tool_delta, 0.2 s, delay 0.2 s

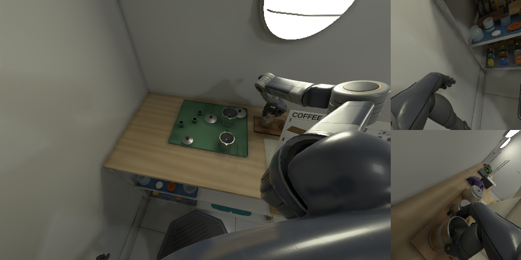R 416 564 536, 1 100 0, 100 -1 2, 47, tips 16 13 124, 23 75 125, 7 74 125, -10 43 56, -22 42 51. L -376 857 -126, 0 100 0, 50 0 -87, 96, tips 15 12 123, 21 -106 124, 4 -106 125, -13 -107 122, -28 -104 102. Base. Camera 1459, 0 80 60, 100 0 0

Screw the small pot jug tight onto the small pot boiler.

R501500502500501451485t504546485i498477494m499478491r500500500l500500500 L500500500500500500500 B500500500
